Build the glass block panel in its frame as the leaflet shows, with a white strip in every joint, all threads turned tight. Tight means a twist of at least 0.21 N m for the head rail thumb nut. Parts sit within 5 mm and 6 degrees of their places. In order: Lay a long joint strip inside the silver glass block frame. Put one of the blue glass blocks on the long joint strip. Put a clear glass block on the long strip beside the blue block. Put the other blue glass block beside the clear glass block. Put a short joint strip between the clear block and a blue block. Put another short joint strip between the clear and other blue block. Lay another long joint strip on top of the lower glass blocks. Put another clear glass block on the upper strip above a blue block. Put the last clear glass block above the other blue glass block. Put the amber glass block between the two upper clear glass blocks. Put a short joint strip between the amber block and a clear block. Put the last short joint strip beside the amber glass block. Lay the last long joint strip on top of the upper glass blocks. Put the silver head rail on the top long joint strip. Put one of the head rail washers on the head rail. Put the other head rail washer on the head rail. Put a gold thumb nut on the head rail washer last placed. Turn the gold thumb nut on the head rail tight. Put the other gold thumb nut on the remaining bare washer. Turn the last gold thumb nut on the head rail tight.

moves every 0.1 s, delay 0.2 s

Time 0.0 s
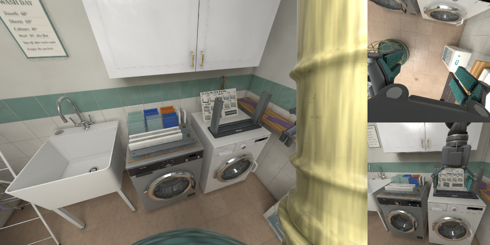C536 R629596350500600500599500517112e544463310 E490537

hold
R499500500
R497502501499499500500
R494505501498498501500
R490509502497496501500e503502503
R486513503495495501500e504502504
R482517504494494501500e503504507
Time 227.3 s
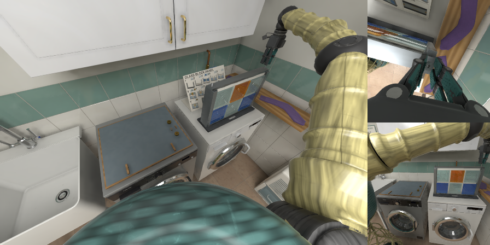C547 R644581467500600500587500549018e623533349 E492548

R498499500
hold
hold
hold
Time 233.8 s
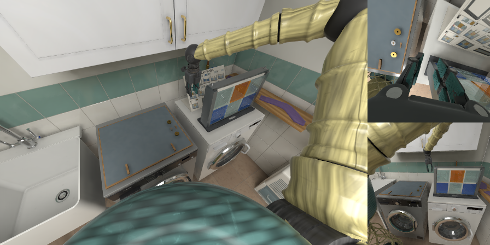C547 R513611417503599514587491549034e602508348 E492548

R471541483495500501500e478520519
R472543484495500501500e476523520
R473542484495501501500e474523519
R473542483495501501500e474523517
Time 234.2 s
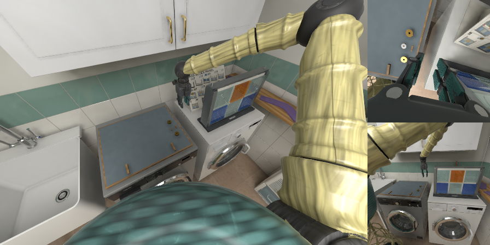C547 R500629409501600508587495549034e591516357 E492548

R472542482496500501500e473523516
R473540483497500501500e472522515
R475536486e474519512
R479530488e477517510
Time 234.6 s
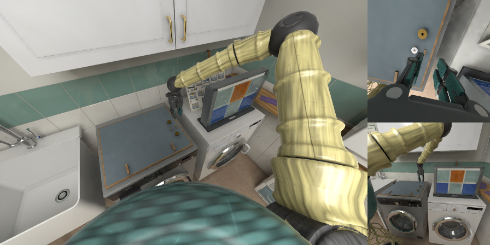C547 R488648402500600501587499549034e579526364 E492548

R485523490
R490515493
hold
R499501499
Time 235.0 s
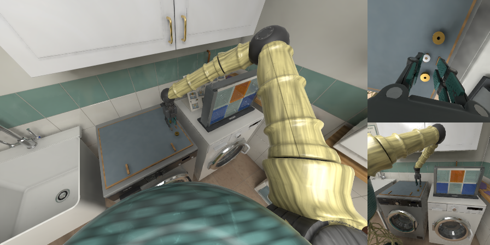C547 R479660397500600500587500549034e571532367 E492548

hold
hold
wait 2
R501500501
hold
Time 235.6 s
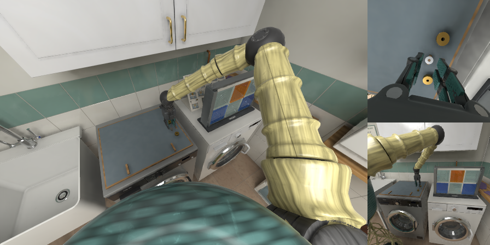C547 R479661397500600501587500549034e571532368 E492548

hold
R500501500
R500508499
R500515499
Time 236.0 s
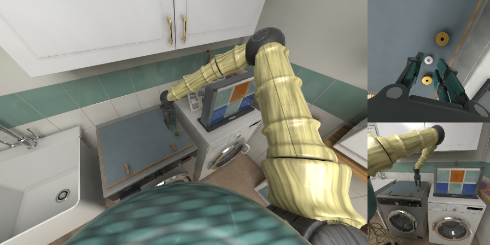C547 R479662397500600501587500549034e571532368 E492548

R500517500499500500500e497513504
R499515500e498511503
R500513500e496510503
R500511499e497507502
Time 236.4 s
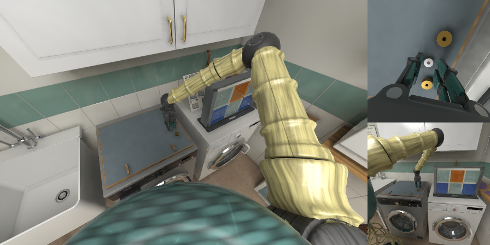C547 R479668397500600500587500549034e569536369 E492548

R500507499e499503501
Re499503501
hold
hold
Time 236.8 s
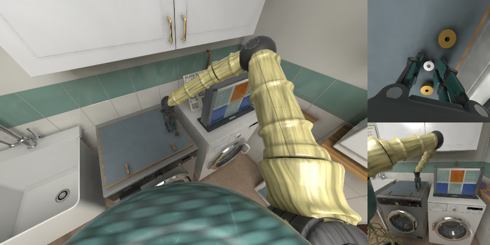C547 R479671397500600500587500549034e568538370 E492548

R500499500500500500477
hold
hold
hold
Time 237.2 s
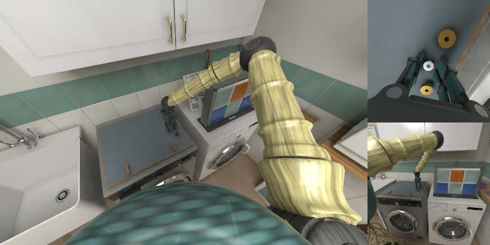C547 R479671397500600500587500549020e569538370 E492548

hold
hold
R500490500
R501479500
R505466500e513480493
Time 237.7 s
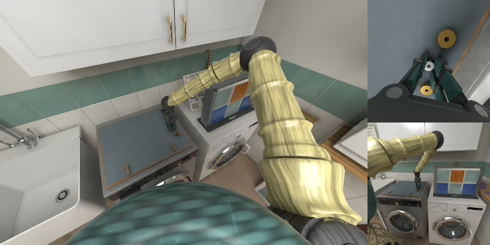C547 R479670397500600500587500549018e569537369 E492548

R510458501e521476490
R517452504e527474487
R521452504e530475485
R523452505e531475484
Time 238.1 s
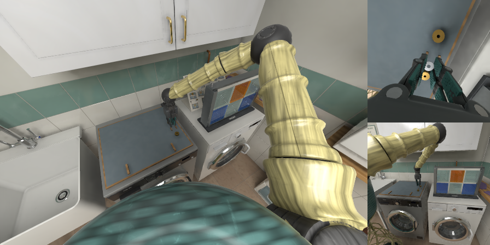C547 R484653398500600500587500549018e577527365 E492548

R524453504e530477483
R525453505e531478482
R526454505e530481482
R527453506e529482481
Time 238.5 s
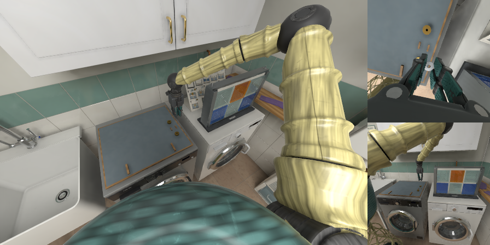C547 R494632400500600500587500549018e591516357 E492548

R526455505e528484480
R526455505e527485480
R527454506500501499500e526485480
R528455506e524486480
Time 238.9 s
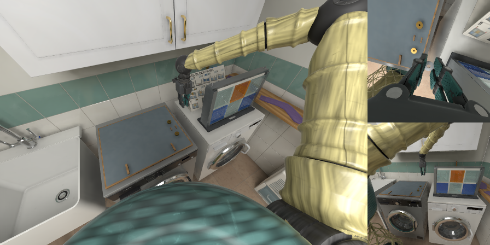C547 R506612402500600500587500549018e604509348 E492548

R528456506e523488480
R529456507e522490480
R530458507499500499500e521492481
R533465508
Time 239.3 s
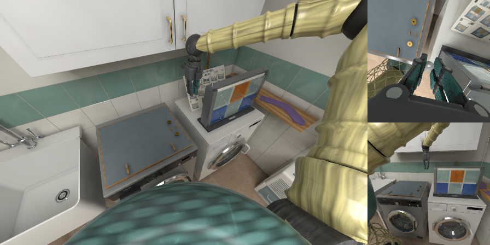C547 R519592404500600500588500548018e615504339 E492548

R535473510
R533485511500500500500
R530495511e519508492
R523501509501500500500
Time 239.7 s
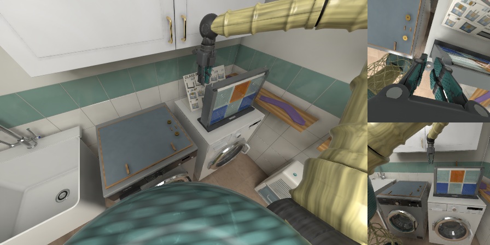C547 R533580408500600499587500548018e624502331 E492548

R517503506
R509502503
hold
hold
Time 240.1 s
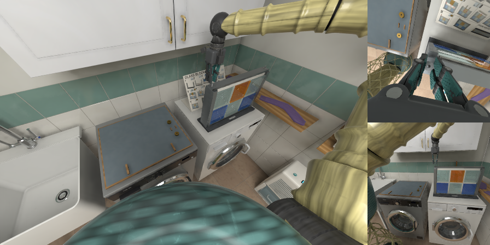C547 R542581411500600500588500548018e629505329 E492548

hold
hold
R500500499
R501501497
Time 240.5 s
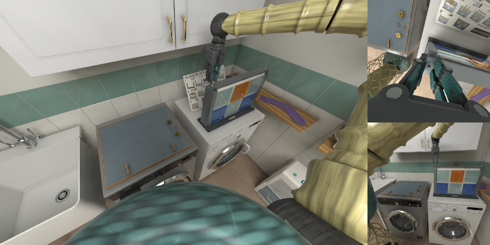C547 R542581411500600500587500548018e629505329 E492548

R502502496
R503503496
R503503496
R503503497
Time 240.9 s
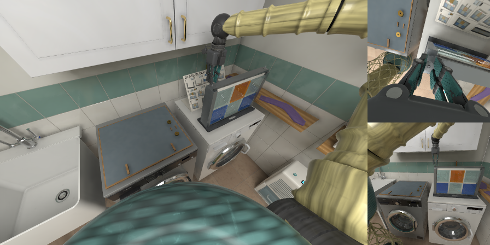C547 R543582410500600500587500548018e630506329 E492548

R503502497
R502503497
R500504499500499500500
R498505501
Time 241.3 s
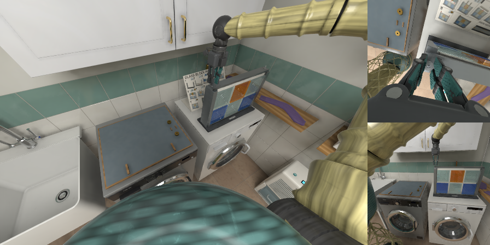C547 R544583408500600500587500548018e631506328 E492548

R498505501
R499505500
R500505499
R500505499
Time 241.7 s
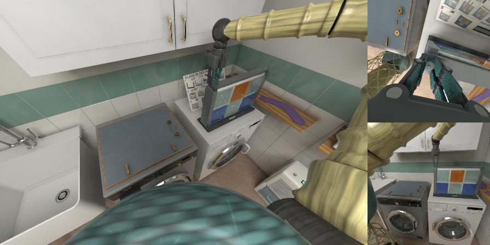C547 R544586409500600500587500549018e631507328 E492548

R500504499
hold
R499500500
hold
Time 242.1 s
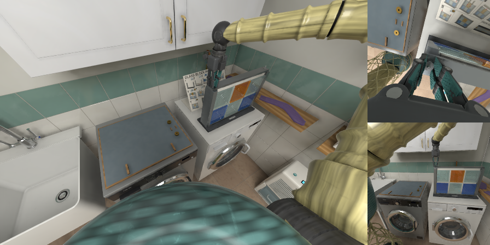C547 R544587409500600500587500549018e631507328 E492548

hold
R500500500500500500515
Re501503501
R500499499
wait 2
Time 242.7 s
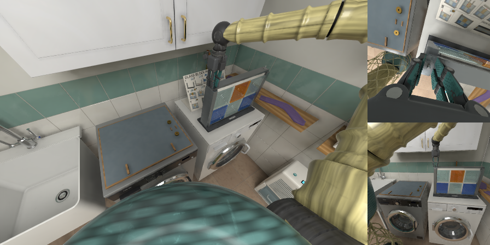C547 R544587409500600500587500549033e632508329 E492548

hold
R499496500
R499488500
R496481498500499500500
R492477495500496499500e497493497
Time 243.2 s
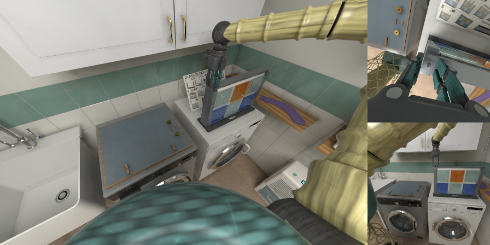C547 R544586409500600500587500549033e631507328 E492548

R487481492500492499500
R481491489500488499500
R475504486500485500500
R470517485500483500500e489504512
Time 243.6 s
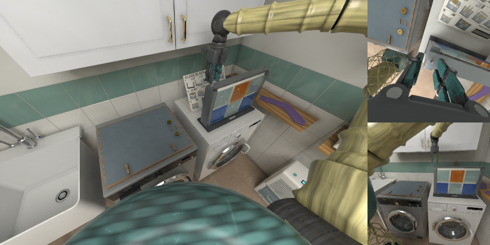C547 R540578406501600500582499557033e629504328 E492548

R468529485500481500500e488509517
R470539486499481500500e487512519
R472545487499481501508e486514520
R474547488500482501500e486516520
